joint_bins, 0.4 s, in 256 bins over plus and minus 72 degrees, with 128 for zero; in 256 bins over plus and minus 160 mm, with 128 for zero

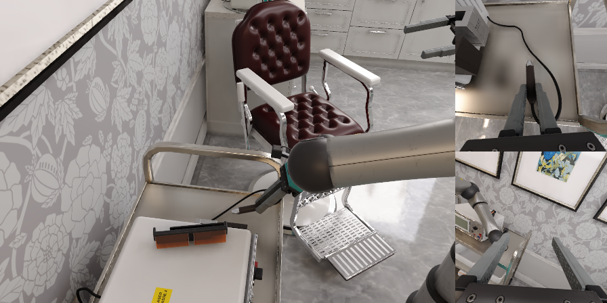R joints 14 27 18 144 -92 79 -27, 340 -85 1279, 50 85 -17, 86 -45 25, 80. L joints 66 46 -107 101 -147 83 127, 419 281 899, 34 48 -81, 80 -60 -2, 16. Torso joints 378. Camera -47 753 1609, 61 -47 -63, -60 -80 2

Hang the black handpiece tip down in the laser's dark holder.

128 128 128 128 128 128 128 255 151 151 140 120 197 117 59 0 128
